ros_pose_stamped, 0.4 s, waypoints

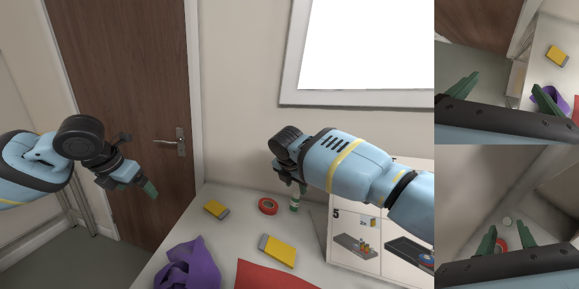R 723 -89 112, 38 -31 -87, -63 -77 0, 42. L 493 370 150, 42 1 -91, 1 -100 0, 110. Base. Head 19 20. Camera 235 31 422, 89 31 -34, 33 -95 0
right_pose: {position: {x: 0.7233, y: -0.0894, z: 0.1122}, orientation: {x: 0.911, y: -0.324, z: 0.241, w: 0.086}}
right_gripper: {position: 0.0416}
left_pose: {position: {x: 0.4931, y: 0.3704, z: 0.1498}, orientation: {x: -0.976, y: -0.005, z: -0.217, w: 0.003}}
left_gripper: {position: 0.1100}
base: {forward: 0.0000, left: 0.0000, turn_left: 0.000}
head: {pan: 0.333, tilt: 0.350}

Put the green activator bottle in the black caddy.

right_pose: {position: {x: 0.7377, y: -0.1012, z: 0.0731}, orientation: {x: 0.910, y: -0.325, z: 0.244, w: 0.084}}
left_pose: {position: {x: 0.4929, y: 0.3703, z: 0.1500}, orientation: {x: -0.976, y: -0.006, z: -0.216, w: 0.002}}
base: {forward: -0.0001, left: 0.0000, turn_left: 0.000}
